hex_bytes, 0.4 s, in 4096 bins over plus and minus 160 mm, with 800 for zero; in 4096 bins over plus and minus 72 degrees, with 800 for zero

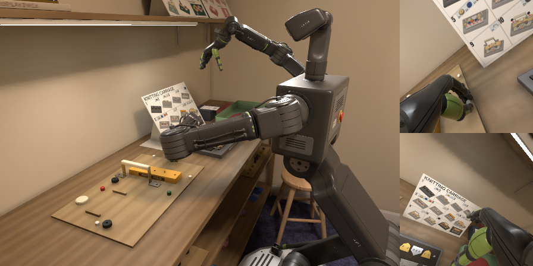R 53 190 1364, 0 100 0, -80 0 59, 96, tips 15 -12 123, 21 106 124, 4 106 125, -13 107 122, -28 104 102. L -124 551 1080, 0 100 1, 91 0 -42, 5, tips 15 -35 124, 24 -55 125, 6 -55 126, -10 -40 61, -21 -40 55. Base. Camera 574, -1 37 93, 100 1 0

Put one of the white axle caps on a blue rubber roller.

8067FD7FE800800800000800800800800800800800800800800800800800800800A069646697FD8017CAFFF8008008008008008008008008007F47F07E97FB7F67EC800800800
